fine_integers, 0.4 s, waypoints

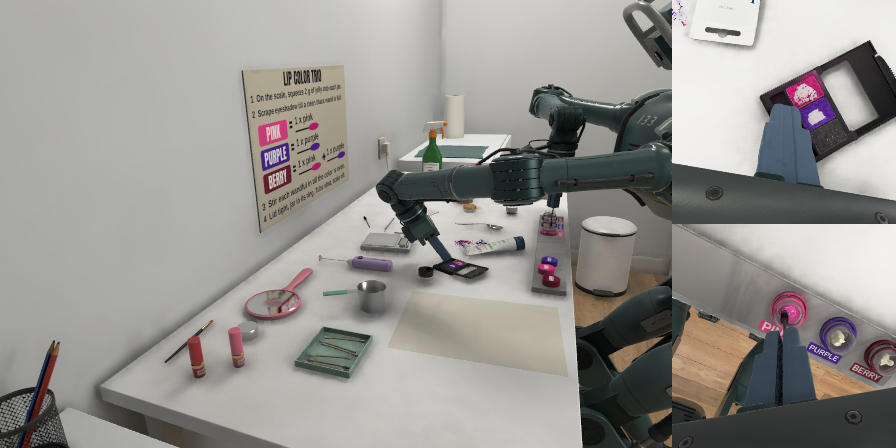R 272 -85 100, 5 3 -100, 64 -77 1, 2. L 496 155 24, -52 -23 -82, -40 92 0, 0. Base. Camera 296 1169 458, 40 -86 -32, -91 -41 -5
27174,-8531,9971,-29419,-10623,-823,188,49569,15497,2416,5192,-24878,1697,0,0,0,0

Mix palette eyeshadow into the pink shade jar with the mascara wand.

27634,-9434,9917,-29404,-10606,-809,0,49499,15530,1717,5209,-24902,1638,0,-19,4,0
